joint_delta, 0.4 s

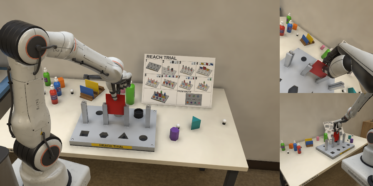R joints 18 0 130 59 26 -93, 578 -59 975, 13 2 -99, 97 21 13, 0, tips 22 56 176, 34 74 178, 10 75 177, -14 61 80, -31 60 72. Torso joints 505. Base. Camera -450 -491 1736, 80 24 -56, 30 -95 2

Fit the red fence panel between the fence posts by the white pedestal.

R500557525717476281500t504531486i496484493m498486493r500500500l500500500 B500500500
